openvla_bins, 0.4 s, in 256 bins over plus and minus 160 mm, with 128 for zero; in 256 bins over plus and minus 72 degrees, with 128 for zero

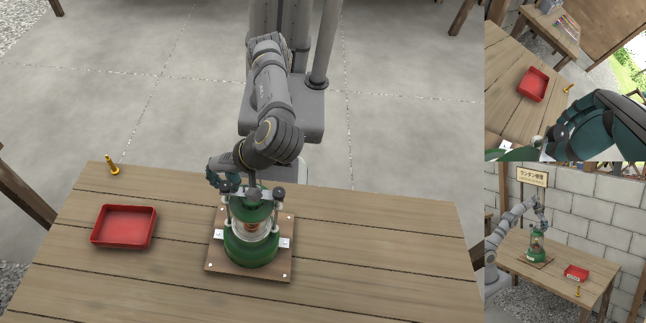R -39 52 685, 1 60 80, -90 -34 27, 24, tips 12 19 105, 17 55 106, 3 55 105. Base. Camera 868, -2 -60 -80

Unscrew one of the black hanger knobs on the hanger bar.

128 128 128 128 128 128 16 129 149 121 128 117 123 129 124 126 128 128 128
